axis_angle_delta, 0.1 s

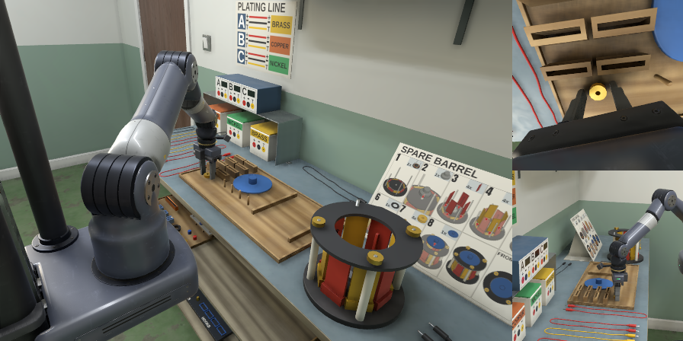R 481 427 25, 0 0 -100, 17 -98 0, 45. Base. Camera -73 -557 605, 56 70 -45, 79 -61 4

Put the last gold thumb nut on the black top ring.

position: 0.1 0.0 0.0; rotation: -0.78 0.63 -0.02 0.1; gripper: 0.5
base: 0.0 0.0 0.0
